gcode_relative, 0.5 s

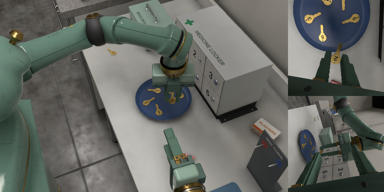R 460 -79 166, 11 99 -1, 0 1 100, 58. L 548 90 94, 0 1 -100, 92 -39 0, 20. Camera 299 -413 800, 19 60 -78, 93 -37 -5

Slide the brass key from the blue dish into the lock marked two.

T1 G91 G1 X-0.6 Y-0.5 Z-0.4 A0.0 B0.1 C0.1 S38.2
T2 G91 G1 X-22.0 Y-19.7 Z26.9 A-0.3 B0.2 C-53.6 S0.0
